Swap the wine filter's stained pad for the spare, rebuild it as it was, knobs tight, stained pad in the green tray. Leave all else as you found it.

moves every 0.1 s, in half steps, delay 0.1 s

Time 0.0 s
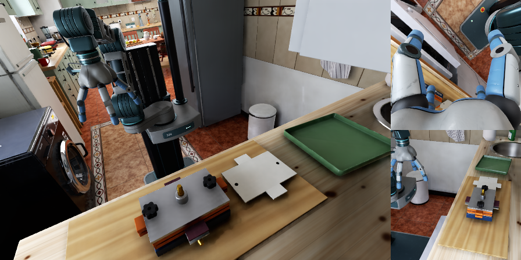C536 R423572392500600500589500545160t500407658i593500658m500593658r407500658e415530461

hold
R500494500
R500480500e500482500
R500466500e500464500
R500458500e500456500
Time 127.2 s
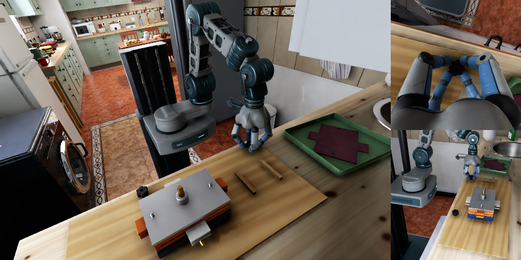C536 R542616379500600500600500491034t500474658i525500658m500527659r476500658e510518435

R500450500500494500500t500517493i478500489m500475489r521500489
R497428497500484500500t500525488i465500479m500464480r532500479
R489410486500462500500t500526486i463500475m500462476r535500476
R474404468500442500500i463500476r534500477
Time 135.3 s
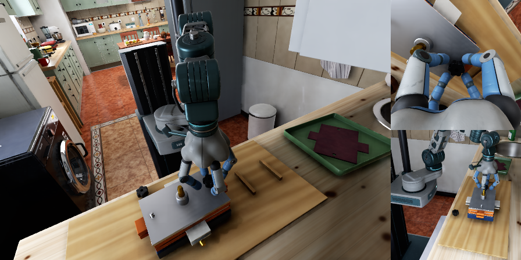C536 R501598327500600500590500543044t500468657i531500658m500531657r468500657e503523398

R500500500500388500500
R498500499500396500500
R500500500500434500500
R502500501500474500500
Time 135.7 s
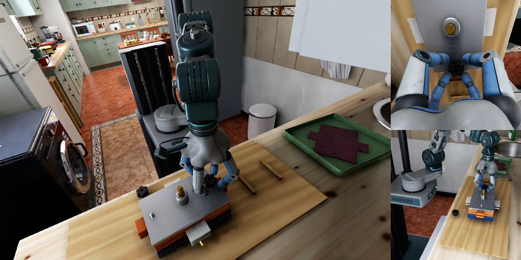C536 R501597327500600500535500594044t500468657i531500658m500531657r468500657e503522398

R500500500500496500500
hold
Rt500504500i495500500m500496500r504500500
R500502500500502500500
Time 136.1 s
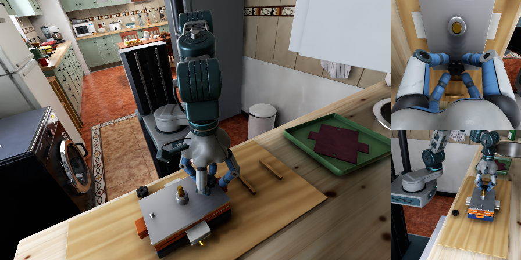C536 R502597327500600500531500595044t500468657i531500658m500531657r468500657e503522399

Rt500504500i495500500m500496500r504500500
R500500500500502500500t500504500i495500500m500496500r504500500
R500500500500506500500t500504500i495500500m500496500r504500500
R500500500500522500500t500504500i500500499m500495500r504500500
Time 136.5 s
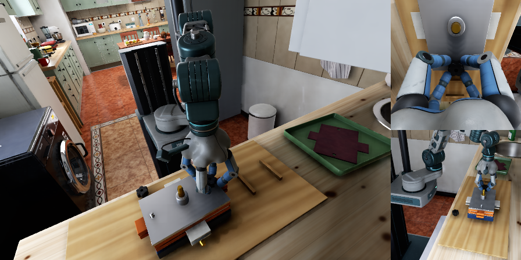C536 R501598327500600500532500595034t500474657i526500658m500527657r473500657e503522398

R500500500500546500500t500499500i500500499m500501500r505500500
R500500500500576500500t500507496i485500493m500487494r513500494
R500500500500600500500t500516492i472500486m500475486r524500487e502508501
R498500499500610500500t500524487i463500478m500464478r533500478
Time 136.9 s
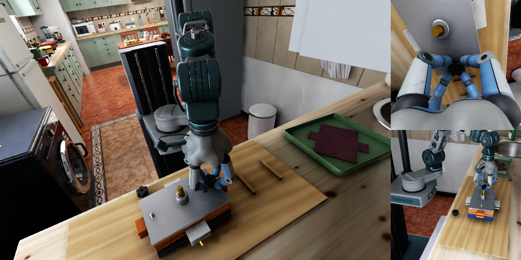C536 R502598327500600500568500573031t500475656i525500657m500525657r476500657e503522399

R500500500500612500500i464500478r533500479
R500498500500612500500
R500498500500612500500r532500480
R500498500500612500500
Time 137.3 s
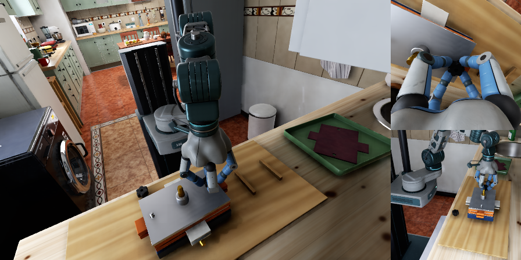C536 R501598327500600500600500509029t500476656i524500657m500524657r478500656e503523399

R500498500500612500500
R500498500500612500500
R500498500500612500500e500504500
R500498500500612500500
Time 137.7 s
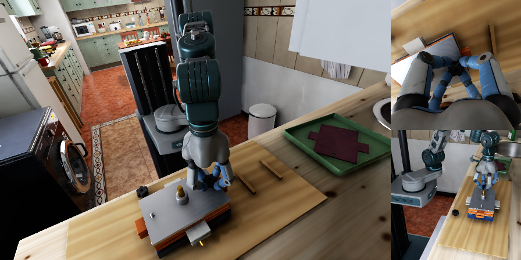C536 R501598327500600500567500425029t500476656i524500657m500524657r478500656e503523398

R500498500500612500500
R501498498500612500500
R501498498500612500500
R501498498500612500500e500504503
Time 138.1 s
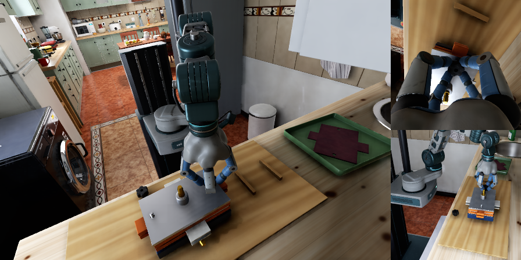C536 R501598327500600500490500401029t500476656i524500657m500524657r477500656e503523398

R501498498499612502500
R501498498499612502500
R501498498500612500500
R500498497500612500500
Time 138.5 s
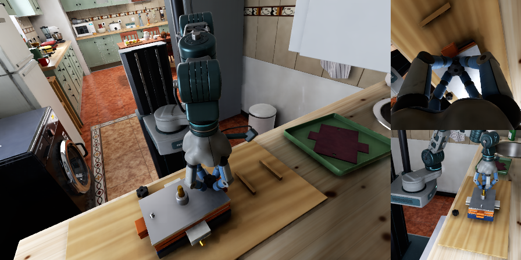C536 R501598327500600500420500440029t500476656i524500657m500524657r477500656e503523399

R500498497500612500500
R500498497498614499500
R500498497498614499500e499504504
R500498497500612500500
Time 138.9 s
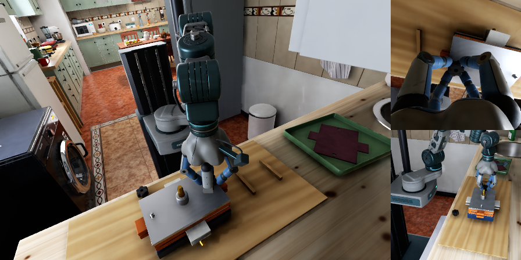C536 R501598327500600500402500520029t500476656i524500657m500524657r477500656e503523399

R500498497500612500500
R500498497500612500500i465500479m501465479
R498498499500604500500t500522489m501465478r532500479
R498498499500566500500m501465478
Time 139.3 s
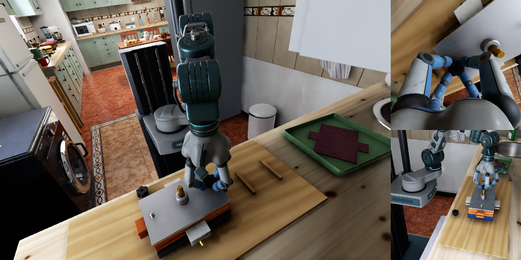C536 R502598327500600500448500585029t500476656i524500657m500524657r477500656e503523399

R498498499500526500500m501465478
Rm501465478
Rm501465478
Rt500517492i473500486m501473485r525500486
R498498499500498500500t500506498i490500496m500490496r509500496
R498498499500494500500t500499500i501500500m500501500r499500500
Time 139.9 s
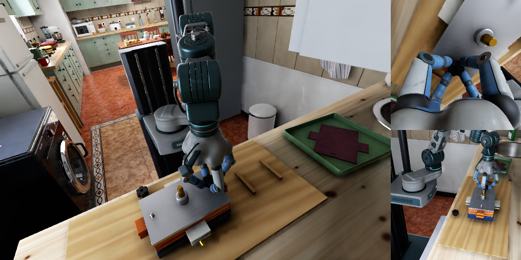C536 R502598327500600500466500594029t500476656i524500657m500524657r477500656e503523399

R498498499500478500500t500497500i503500500m500503500r497500500
R498498499500460500500t500496500i504500500m500504500r497500500
R500500500500428500500r498500499e501506498
R500500500500402500500t500499500
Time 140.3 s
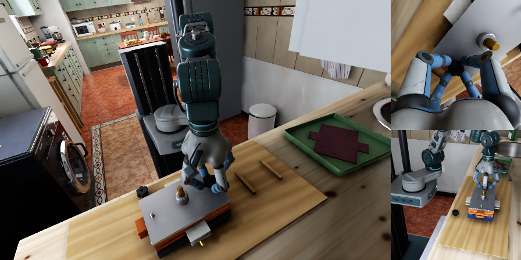C536 R501598327500600500452500588036t500473656i527500657m500528657r473500657e503523399

R499500502500390500500r500500499
R500500500500386500500
R500500500500386500500t500499500i502500500m500501500r498500500
R500500500500388500500t500498501r497500501
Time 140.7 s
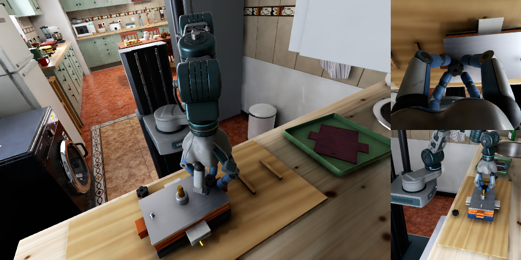C536 R501598327500600500404500529039t500472656i529500657m500530657r472500656e503523399

R500500500501388498500i502500500m500501500r497500501e498506499
R500500500500388500500t500498501m500501500
R500500500500386500500m500501500
R500500500500386500500t500499500
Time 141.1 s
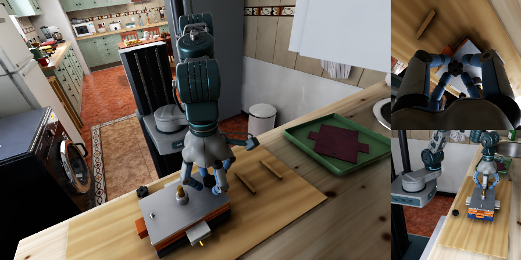C536 R501598327500600500414500449042t500470657i531500657m500530657r470500657e503524399

R498500499502388501500r499500500
R500500500500388500500
R502500501500388500500
R500500500500388500500
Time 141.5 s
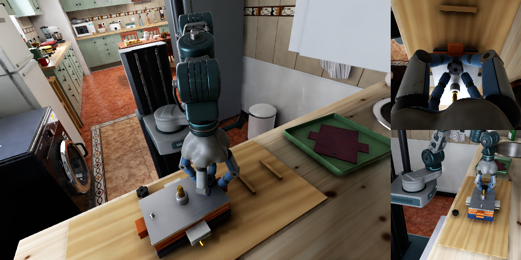C536 R502598327500600500481500402043t500469657i531500657m500531657r469500657e503523399

R498500499500388500500e501508498
R500500500500386500500
R500500503499386502500
R500500500499388502500
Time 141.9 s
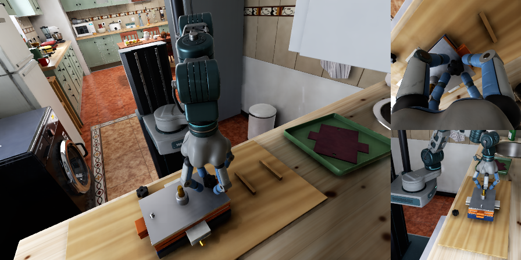C536 R501598327501600500560500420043t500469657i531500657m500531657r469500657e503524399

R500500500502388501500
R500498500502388501500
R498500499500388500500
R500500500500386500500
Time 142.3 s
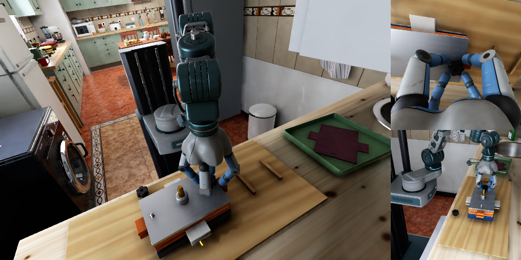C536 R501598327500600500600500491043t500469657i531500657m500531657r469500657e503523398

R500500500500386500500
R500500500500388500500e500502503
R500500500500388500500
R500498500500396500500
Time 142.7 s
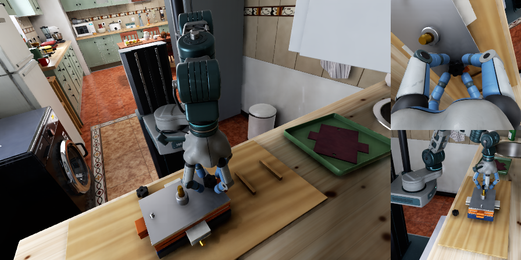C536 R501598327500600500573500568043t500469657i531500657m500531657r469500657e503522398

R500498500500434500500
R500502500500476500500
hold
R500500500
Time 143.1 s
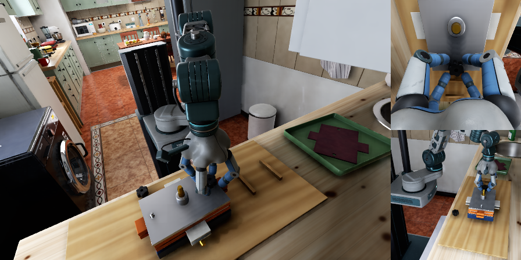C536 R501598327500600500531500595043t500469657i531500657m500531657r469500657e503522398

Rt500505500i495500500m500495500r504500500
hold
R500500500500502500500i495500500r504500500
Rt500505500i495500500m500495500r504500500
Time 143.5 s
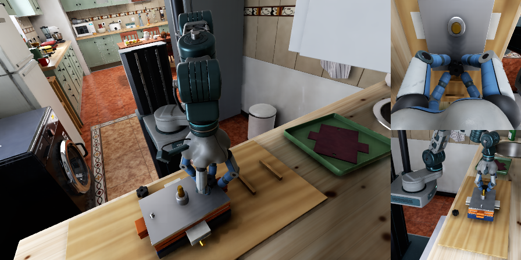C536 R501598327500600500531500595037t500472657i528500657m500528657r471500657e503522398

R500502500500504500500t500505500i499500500m500495500r504500500
R500502500500522500500t500505500i500500499r501500500
R500500500500546500500t500501500i498500499m500499500
R500502500500580500500t500508496i483500493m500486494r514500494
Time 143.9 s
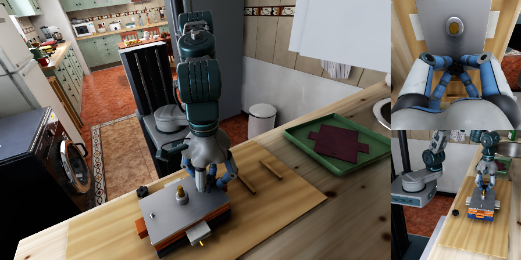C536 R501598327500600500538500592029t500477658i527500658m500525658r473500658e503522398

R500502500500606500500t500517491i470500485m500473485r528500486e502508501
R500500500500618500500t500523486i463500477m500464477r536500478
R500500500500620500500
R501500498500622500500i464500478
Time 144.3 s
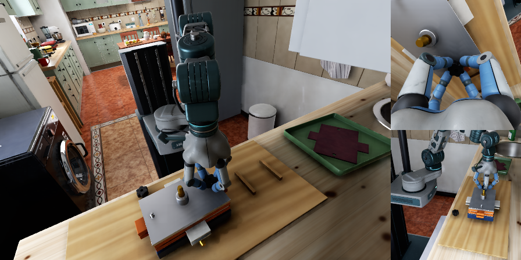C536 R501598327500600500589500545025t500479656i525500657m500523657r475500657e503523398

R501498498499622502500t500521488
R501498498499620502500
R501498498500620500500
R501498498500620500500
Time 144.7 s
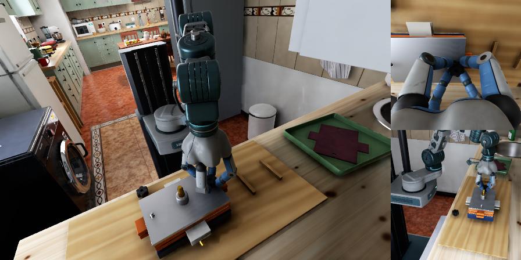C536 R501598327500600500591500459024t500479656i525500657m500523657r475500657e503523399

R501498498500622500500e501508498
R500498497500622500500
R500498497500620500500
R500498497500620500500
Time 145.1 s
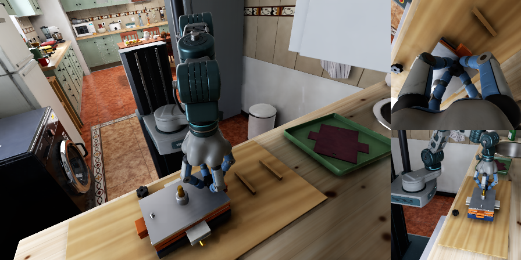C536 R501598328500600500525500403024t500479656i524500657m500523657r475500657e503524399

R500498497499622502500
R500498497500622500500
R500498497500620500500
R500498497500620500500e500504500
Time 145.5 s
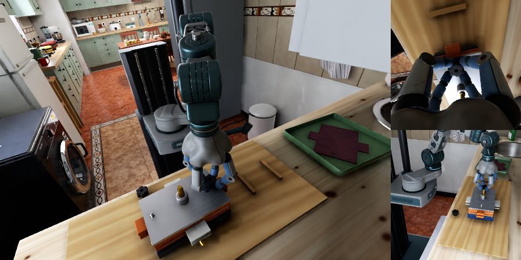C536 R502598327500600500440500420024t500479656i524500657m500523657r475500657e503523399

R498498499500622500500
R498498499500622500500
R498498499500620500500
R498498499498620499500
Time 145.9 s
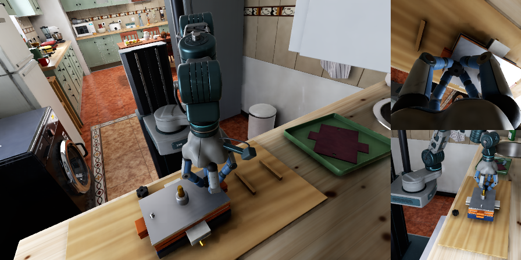C536 R502598327500600500400500497024t500479656i524500657m500523657r475500657e503523399

R498498499498620499500
R498498499500622500500e501508498
R498498499500614500500
R499498502500572500500
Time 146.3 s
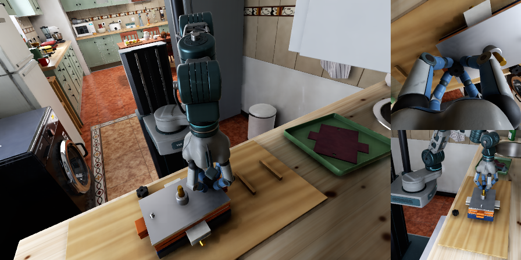C536 R502598327500600500435500576024t500479656i524500657m500523657r475500657e503524399

R500498500500526500500
hold
hold
hold
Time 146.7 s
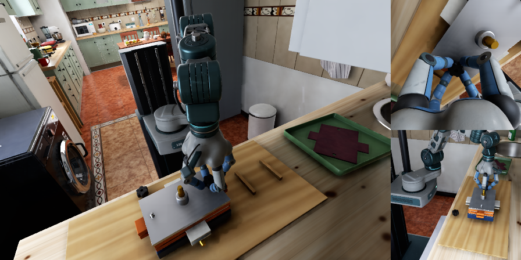C536 R502598327500600500462500593024t500479656i524500657m500523657r475500657e503524398

hold
R499498502
hold
Rt500520489i464501478m500465477r535501478
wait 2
R499496502t500510495i481501491m500481490r519501491
R499496502500496500500t500501500i499500500m500501500r499500500
R499496502500480500500t500498500i502500500m500502500r498500500
R499496502500458500500t500496500i504500500m500504500r496500500
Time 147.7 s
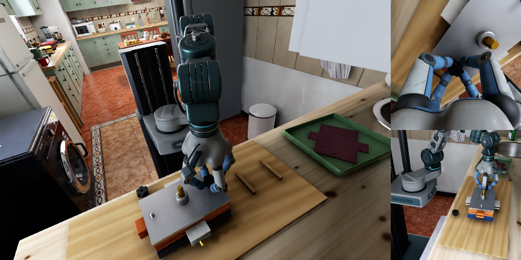C536 R501598327500600500459500591027t500478657i526500658m500524657r474500657e503524399

R500498500500424500500t500493500i506500500m500506500r495500500
R500500500500396500500t500492500m500507500r494500500
R502500501500382500500t500493500i503500500m500505500r497500500
R500500500501380498500t500497501m500502500
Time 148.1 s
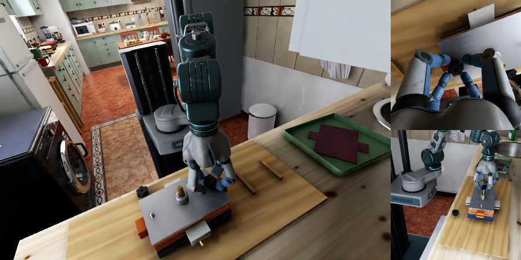C536 R501598327500600500414500552042t500470657i531500658m500530657r468500657e503523399

R500500500501380498500r501500500e498504499
R500500500500378500500
R500500500500378500500t500501500
R498500499500380500500
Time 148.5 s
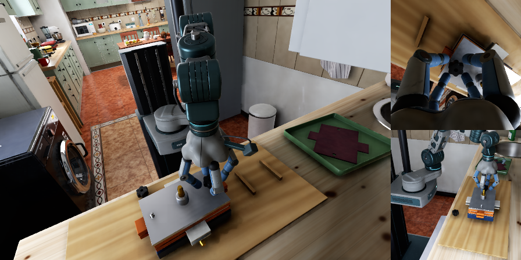C536 R502598327500600500406500465045t500468658i532500657m500531657r468500657e503524399

R498500499500380500500
R502500501500380500500e502504501
R500500500500380500500
R500500500500380500500
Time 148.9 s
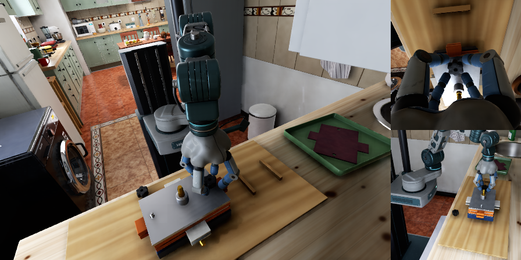C536 R502598327500600500469500405044t500468658i532500657m500531657r469500657e503523399

R500500500500380500500
R500500500500378500500
R500500500502378501500
R500500500502380501500
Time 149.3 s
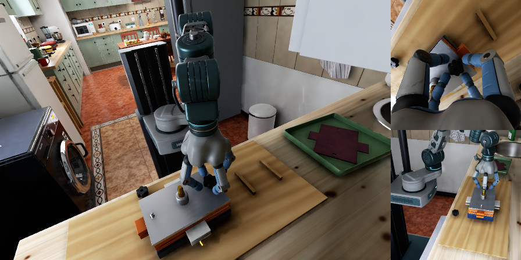C536 R501598327500600500555500416044t500468658i532500657m500531657r469500657e503523399

R500500500500380500500e500502503
R500498500500380500500
R500498500500380500500
R500500500500380500500
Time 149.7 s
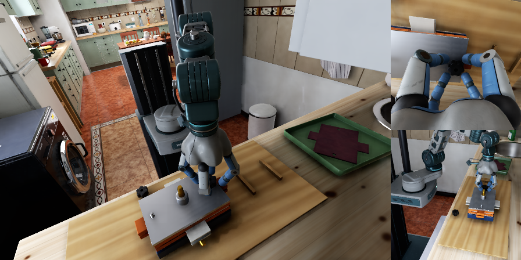C536 R501598327500600500600500490044t500468658i532500657m500531657r469500657e503523398

R500502500500380500500e502502504
R500500500500378500500
R500500500500378500500
R500500500498388499500
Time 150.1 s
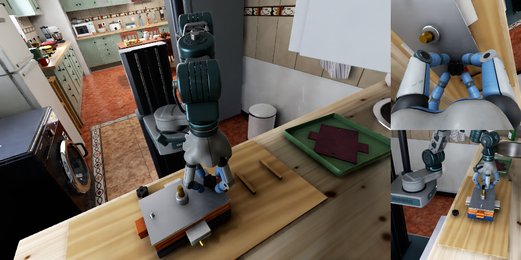C536 R501598327500600501570500572044t500468658i532500657m500531657r469500657e503523398

R500500500498430499500
R499500502499474502500
hold
hold
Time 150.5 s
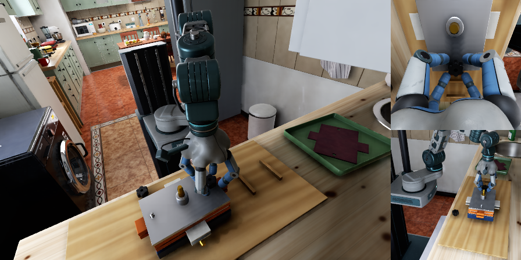C536 R501598327500600500533500594044t500468658i532500657m500531657r469500657e503522399

R500500500500502500500t500505500i495500500m500495500r504500500
hold
R501500498500502500500t500505500i495500500r504500500
R500500500500506500500t500505500i495500500m500495500r505500500
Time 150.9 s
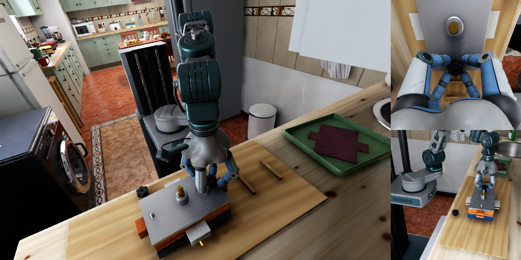C536 R501598327500600500534500594036t500473658i528500657m500528657r472500657e503522399

R500500500500522500500t500505500i495500500m500495500
R500500500500546500500t500501500i499500500r505500500
R500500500500578500500t500505498i492500497m500493497r507500497
R500500500500606500500t500515492i478500488m500479489r521500489e502506501
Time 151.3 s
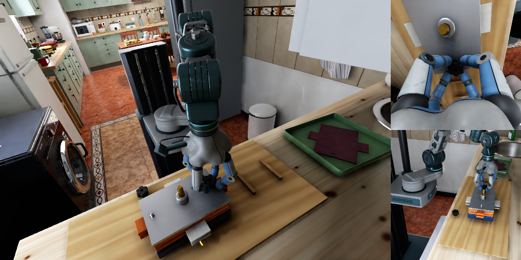C536 R501598327500600500556500583032t500475658i526500658m500525658r474500658e503522399

R500500500500618500500t500523487i466500479m500467480r533500480
R500500500500620500500t500524486i464500477m500466478r535500478
R500498500500620500500
R500498500500618500500t500522488
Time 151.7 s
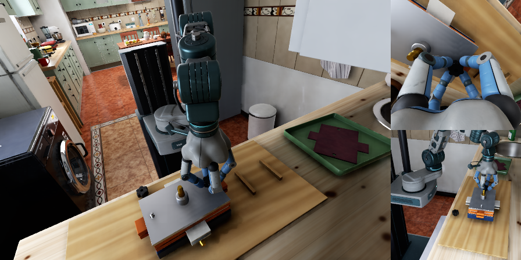C536 R501598327500600500598500522027t500478656i524500657m500523657r476500657e503523399

R500498500500618500500
R500498500500620500500
R500498500500620500500e502508501
R500498500500620500500
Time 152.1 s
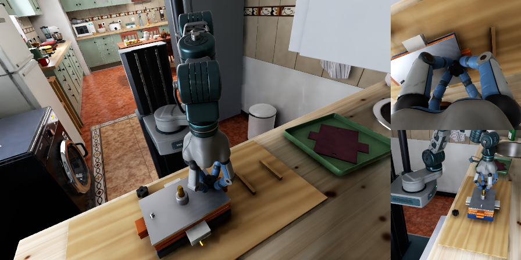C536 R501598327500600500572500430027t500478656i524500657m500523657r476500657e503523399

R500498500500620500500
R501498498500620500500
R500498500500620500500
R500498500500620500500
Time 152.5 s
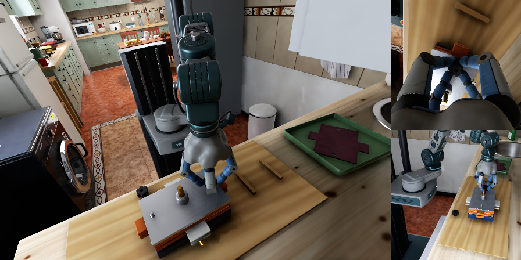C536 R501598327500600500491500400027t500478656i524500657m500523657r476500657e503523399

R498498499500618500500
R498498499500618500500
R498498499500620500500e500508500
R500498500500620500500
